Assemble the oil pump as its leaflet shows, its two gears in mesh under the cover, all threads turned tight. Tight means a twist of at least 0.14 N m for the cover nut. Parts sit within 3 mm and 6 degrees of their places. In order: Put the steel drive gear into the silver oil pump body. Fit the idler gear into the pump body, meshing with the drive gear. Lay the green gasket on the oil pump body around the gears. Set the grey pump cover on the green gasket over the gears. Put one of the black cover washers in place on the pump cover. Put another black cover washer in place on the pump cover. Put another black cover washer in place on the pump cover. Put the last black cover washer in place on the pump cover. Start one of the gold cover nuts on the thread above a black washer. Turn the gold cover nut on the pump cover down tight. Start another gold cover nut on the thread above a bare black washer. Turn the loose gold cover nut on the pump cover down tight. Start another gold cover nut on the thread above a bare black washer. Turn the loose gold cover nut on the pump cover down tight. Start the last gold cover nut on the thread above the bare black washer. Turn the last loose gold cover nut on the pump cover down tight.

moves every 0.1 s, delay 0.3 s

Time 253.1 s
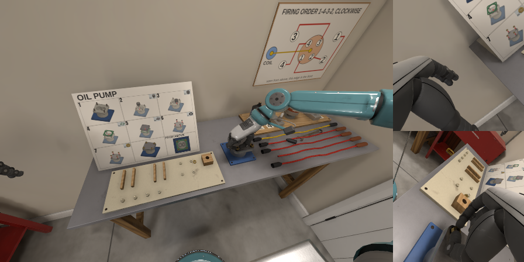C544 R541605331501600500401501488002t518534606i518558608m507544564e616536293 L383583278500600500525500403096t515512623i521394624m504394625e376519184 E486544

R501501499500538500500
R502501499501540500500e502510496
R501500499501541500500
R501500499500544500500
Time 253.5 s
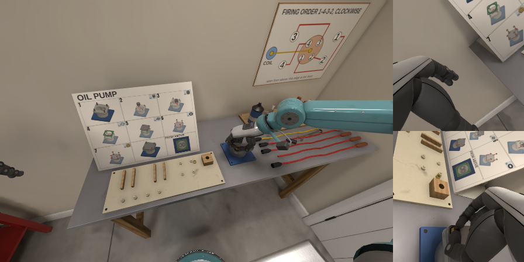C544 R542605331501600499411501546002t518534606i518558608m507545563e622536285 L383583278500600500525500403096t515512623i521394624m504394625e376519184 E486544

R501500499500548500500
R501500499500553500500
R501500499501558501500e460501541
R501500499501561501500
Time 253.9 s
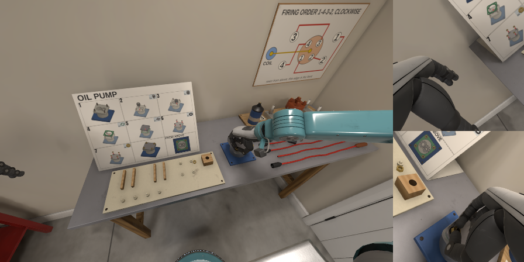C544 R542605331501600499460501592002t518534606i518558608m507545563e619540290 L383583278500600500525500403096t515512623i521394624m504394625e376520185 E486544

R500500499500562500500e449505538
R500501499499562499500e447493533
R499501499499561499500e447476527
R499500499500554499500t500507497i502492496e455470518
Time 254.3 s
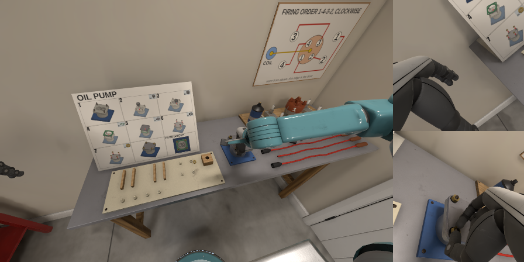C544 R542605331499600500531500595002t518534606i518558608m507545563e606541302 L383583278500600500525500403096t515512623i521394624m504394625e376519184 E486544

R500500499500533500500t500502499i500498499
R500500500t500499500i499501500
Rt500498500i499502500
R500500500500500500500t501497501i500503500
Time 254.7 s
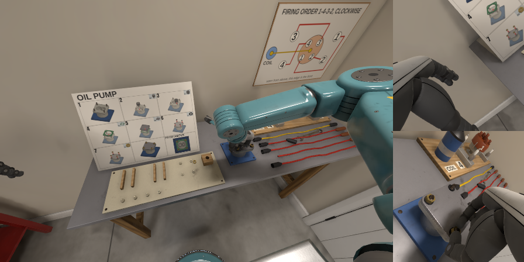C544 R542605330500600500591500540002t518534606i519558608m507545563e586534313 L383583278500600500525500403096t515512623i521394624m504394625e376519184 E486544

Rt501496501i500503500
R500500500t500497500i499505500m500499502
Rt500499500m500499506
R500500501500483500500i500502500m500498507e506493497
